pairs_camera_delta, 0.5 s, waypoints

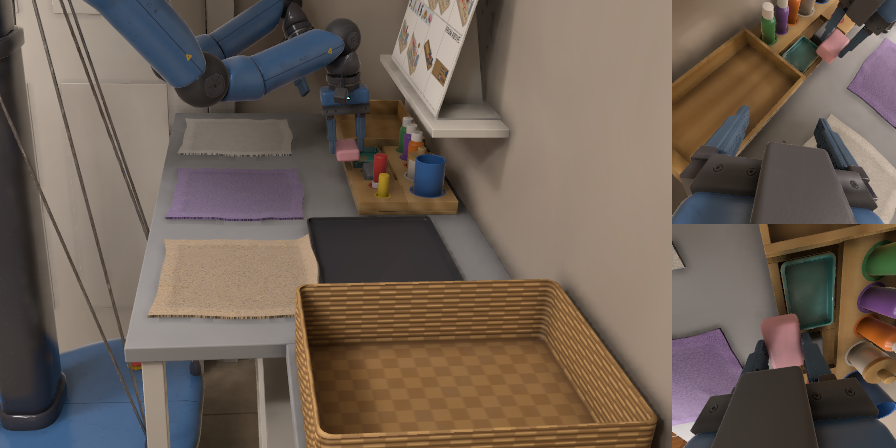R 22 -164 1678, 5 90 42, 99 -9 8, 48. L -31 -318 1864, 38 91 -16, -79 23 -57, 94. Base. Camera 624, 4 -91 -42

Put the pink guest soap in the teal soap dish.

R: position x=+41 y=-10 z=+55 rotation rx=+0.1 ry=-1.2 rz=+2.9 grip=-4 | L: position x=+0 y=+0 z=+0 | base forward=+0 left=+0 turn_left=+0.0
